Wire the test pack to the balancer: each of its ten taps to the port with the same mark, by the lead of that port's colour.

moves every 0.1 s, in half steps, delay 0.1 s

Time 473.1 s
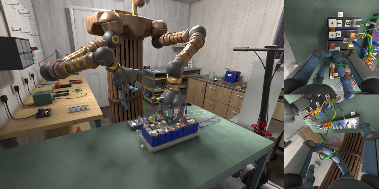C519 R492560444544571555421501561006t500487661i615500677m500513661r384500677e370535450 L541595417500600500405500531006t500513679i512500679m500487679r486500679e590480498

L500518506e492508496
L500522504
L500526504
L500526504t500480488i472500481m500528481r529500481
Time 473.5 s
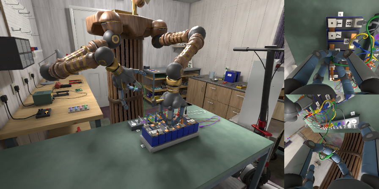C519 R492560444544571555421501561006t500487661i615500677m500513661r384500677e370534450 L541597417500600500405500530006t500513679i512500679m500487679r486500679e590481498

L500528504
hold
hold
L502516504
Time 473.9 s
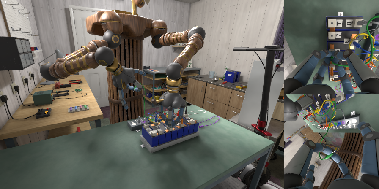C519 R492560444544571555421501561006t500487661i615500677m500513661r384500677e370534450 L541598417500600499405500530006t500513678i511499679m500487679r486499679e589482498

L502506506
L500502504
L500498504
L500496504
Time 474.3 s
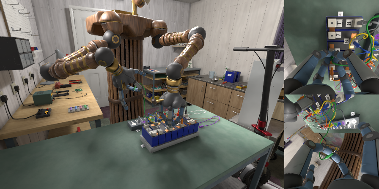C519 R492560444544571555421501561006t500487661i615500677m500513661r384500677e370535450 L541597417500600500405500531006t500513679i512499679m500487679r486499679e590482498

L500494504
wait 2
L500498504t500490494i485500491m500515491r515500491
L500502504t500501500i499500500m500501500r501500500
Li501500500m500499500r499500500
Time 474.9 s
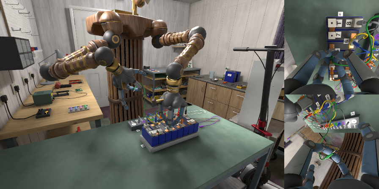C519 R492560444544571555421501561006t500487661i615500677m500513661r384500677e370534450 L541597417500600500405500531007t500513679i512499679m500487680r486499679e590481498

L500500504t500502500i501500500m500499500r499500500
L500484504t500502499i502500499m500498499r498500499e496490500
L500466504t500502499i502500499m500498499r498500499e498484500
L500456502t500508500i509500499m500491499r492500500e500482502
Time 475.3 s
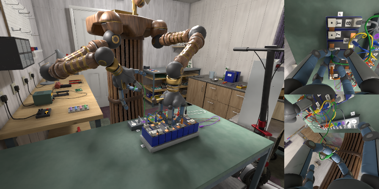C519 R492560444544571555421501561006t500487661i615500677m500513661r384500677e370535450 L541595417500600499405501531012t500516679i515499679m500484680r483499679e590480498

L500454504500500502500t500508501i511501500m500490500r492500500e500478502
L500438504t500507500i509501500m500492500
L500424506498502500500t500503500r497501500
L491424522494512504500e523454521
